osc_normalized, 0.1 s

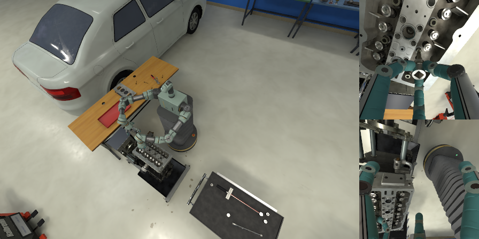R 507 -227 1032, -12 8 -99, -96 25 14, 142, tips 0 -82 146, 71 41 147, -71 41 147. L 613 -3 983, 19 0 -98, 56 82 10, 17, tips 0 15 145, 13 -8 145, -15 -9 146. Base. Camera 748 730 2515, -36 -34 -87, -57 82 -9

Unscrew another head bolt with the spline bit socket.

[0.002, 0.001, -0.001, 0.000, 0.000, 0.000, -1.00, 0.000, 0.000, 0.000, 0.000, 0.000, 0.000, 0.000, 0.000, 0.000, -0.003, 0.001, 0.011, 0.006, 0.004, -0.049, 0.97, 0.000, 0.000, 0.000, 0.000, 0.000, 0.000, 0.000, 0.000, 0.000, 0.000, 0.000, 0.000]
